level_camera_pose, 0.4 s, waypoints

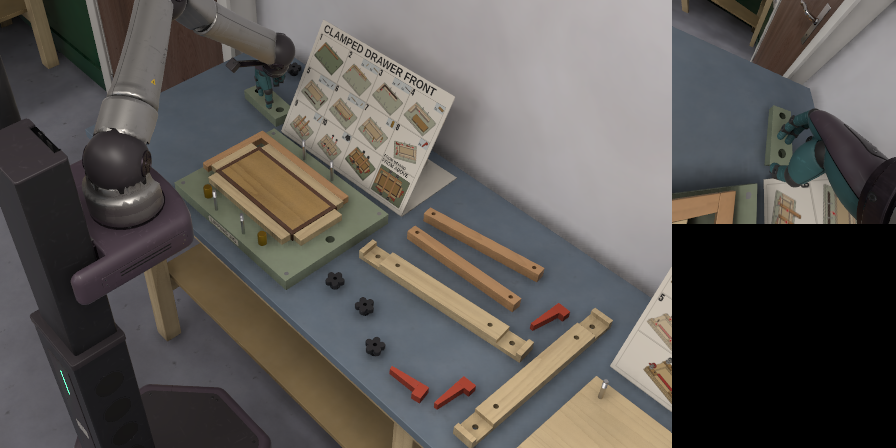R -177 1346 1779, 0 100 0, -26 0 97, 38, tips 15 20 124, 24 73 126, 6 74 125, -10 40 66, -21 39 60. Base. Camera 1440, 0 71 70, 100 0 0
R456837695500600500474500597038t500500500i500500500m500500500r500500500l500500500 B500500500

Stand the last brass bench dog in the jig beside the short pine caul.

R456837714500600501479499598039t500499500r500500499
